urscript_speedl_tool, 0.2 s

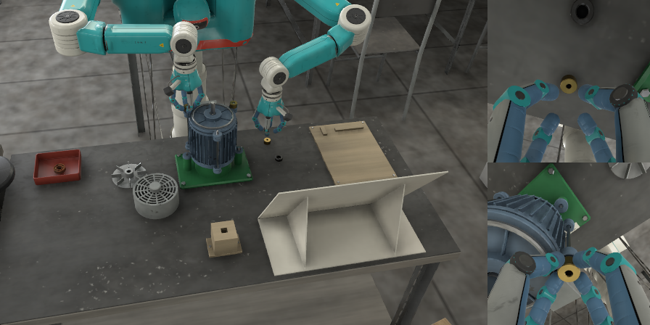R -127 898 1178, 0 100 0, -33 0 95, 17, tips 0 -15 123, 15 0 123, 0 16 123, -16 0 123. L 117 1057 1282, -1 100 0, -20 0 -98, 31, tips 0 22 123, 22 0 123, 0 -23 123, -22 0 123. Base. Camera 1118, 2 69 73, 100 -4 0

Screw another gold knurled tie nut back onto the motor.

speedl(in_tool([0.000, 0.000, 0.000, 0.00, 0.00, 2.01]), a=5) # right
rq_move(250) # right
set_thumb([0.000, 0.000, 0.000]) # right
set_index([0.000, 0.000, 0.000]) # right
set_middle([0.000, 0.000, 0.000]) # right
set_ring([0.000, 0.000, 0.000]) # right
speedl(in_tool([0.000, 0.000, 0.000, 0.00, 0.00, 0.00]), a=5) # left
rq_move(192) # left
set_thumb([0.000, 0.000, 0.000]) # left
set_index([0.000, 0.000, 0.000]) # left
set_middle([0.000, 0.000, 0.000]) # left
set_ring([0.000, 0.000, 0.000]) # left
set_base([0.000, 0.000, 0.00])
